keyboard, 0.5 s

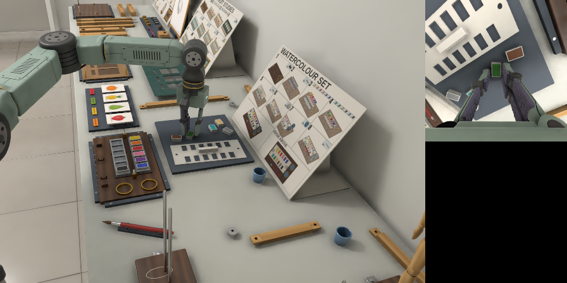R -22 629 951, 0 100 0, -96 0 29, 25. Base. Camera 667, 4 58 81, 100 -7 0

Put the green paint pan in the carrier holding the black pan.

> f2 x11
